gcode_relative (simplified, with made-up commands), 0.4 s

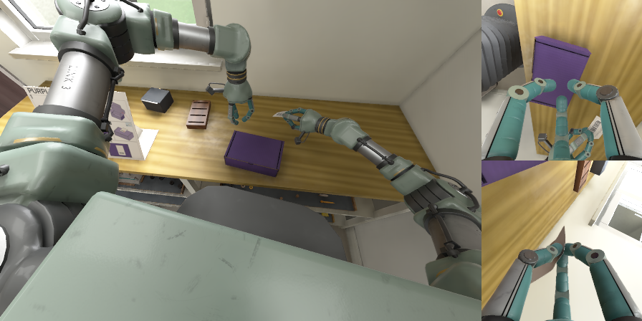R 644 -40 160, 51 77 -39, 31 25 92, 0, tips 0 -7 147, 6 4 146, -7 5 147. L 524 140 216, -8 -5 -100, 72 69 -9, 21, tips 0 19 147, 16 -9 147, -16 -9 146. Base. Head 15 59. Camera 93 17 660, 49 13 -86, 26 -97 0

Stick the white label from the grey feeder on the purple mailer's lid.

T1 G91 G1 X-84.9 Y26.6 Z1.0 A6.1 B3.1 C14.2 S0.0
T2 G91 G1 X27.9 Y-20.7 Z-53.5 A0.2 B0.0 C0.4 S20.9
